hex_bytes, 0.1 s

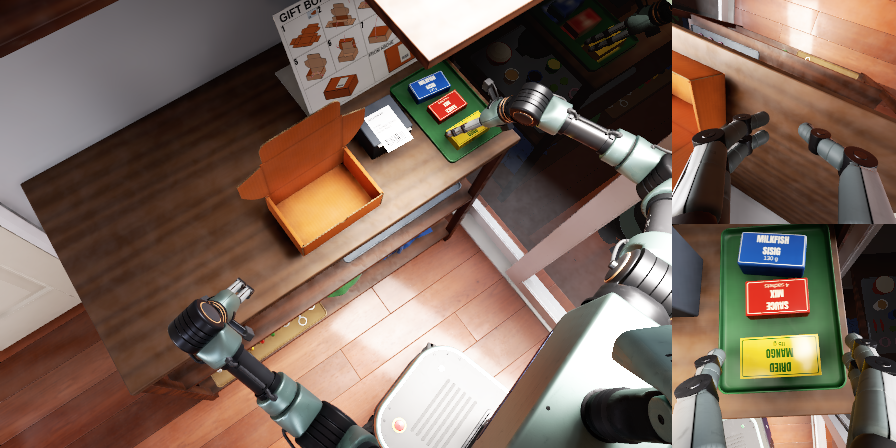R 362 1164 714, -26 88 39, 83 0 56, 126, tips 0 -75 145, 12 74 146, -12 74 146. L -210 1113 230, 10 92 37, -61 35 -71, 32, tips 0 25 145, 12 -24 147, -12 -24 146. Base. Camera 2089, 1 94 34, 100 -1 0

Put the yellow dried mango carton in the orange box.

7E57E182980E7FE7EA000800800800800800800800800800800800800800800800BF7800800800800800800800800800800800800
